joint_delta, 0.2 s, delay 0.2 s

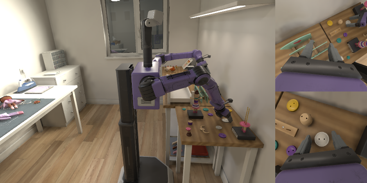R joints 108 -9 29 75 76 13 72, 623 49 804, 51 32 -80, 53 -85 -1, 69. L joints 128 82 59 93 91 77 -54, 558 424 1044, 45 -36 -82, -63 -78 0, 50. Torso joints 733. Base. Camera 134 -1096 1482, -14 92 -37, 99 13 -5

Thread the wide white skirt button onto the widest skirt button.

R490499499493482500513500 B500500500
